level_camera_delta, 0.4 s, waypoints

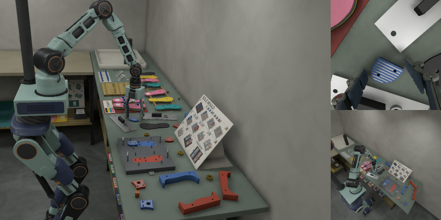R -119 799 1639, 1 100 0, 93 -1 -37, 77. Base. Camera 1559, 3 41 91, 100 -8 0

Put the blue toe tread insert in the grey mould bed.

R500500500500501500476 B500500500
